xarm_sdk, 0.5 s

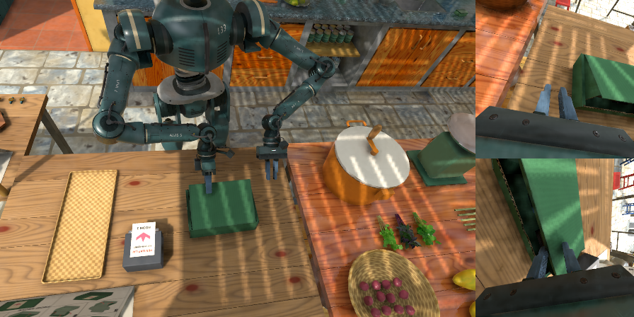R 477 -98 122, 56 -13 -82, 80 -18 58, 29. L 512 150 125, 69 -18 -70, -25 -97 1, 16. Base. Camera 934 -288 1023, -49 31 -81, 38 92 12
right.set_servo_cartesian([476.9, -97.6, 121.7, 144.7, 0.2, 77.2])
right.set_gripper_position(227)
left.set_servo_cartesian([512.2, 149.8, 125.2, 179.4, -45.6, -13.9])
left.set_gripper_position(127)
base.move(0.0, 0.0, 0.0)

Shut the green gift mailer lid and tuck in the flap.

right.set_servo_cartesian([473.8, -97.3, 112.8, 143.9, 0.4, 77.7])
right.set_gripper_position(323)
left.set_servo_cartesian([512.3, 149.8, 125.1, 179.4, -45.6, -13.9])
